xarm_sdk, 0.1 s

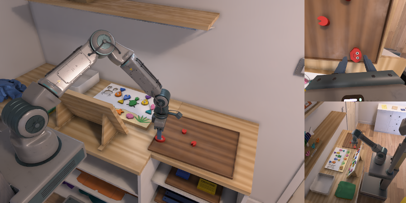R 495 -323 53, 1 -1 -100, -97 -22 0, 50. Base. Camera -266 -629 861, 73 34 -59, 44 -90 2
arm.set_servo_cartesian([494.7, -322.6, 53.3, -179.8, -0.7, -77.1])
arm.set_gripper_position(384)
base.move(0.0, 0.0, 0.0)

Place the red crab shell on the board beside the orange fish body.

arm.set_servo_cartesian([493.8, -322.8, 48.2, -179.7, -0.7, -77.1])
base.move(0.1, 0.0, 0.0)
